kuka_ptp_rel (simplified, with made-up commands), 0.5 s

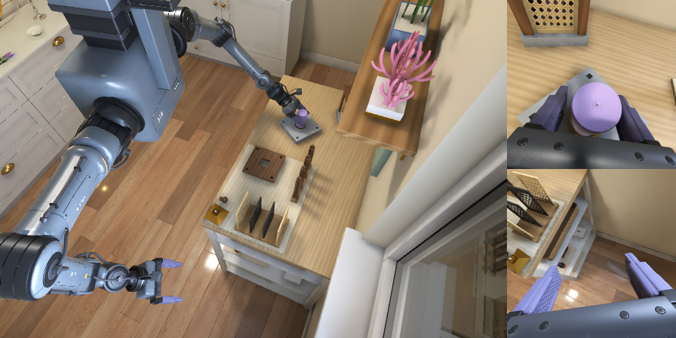R joints -31 116 -70 128 50 -2 -112, 212 -456 1062, 58 24 -77, 37 -93 -1, 94. L joints 6 58 -48 76 4 -4 -116, 502 464 880, 76 -10 -64, -12 -99 1, 68. Torso joints 698. Base. Camera 507 -608 2045, -13 52 -84, 97 23 -2

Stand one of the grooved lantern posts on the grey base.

L: PTP_REL {A1 -4.58, A2 7.02, A3 1.39, A4 9.48, A5 1.80, A6 -3.12, A7 3.20}
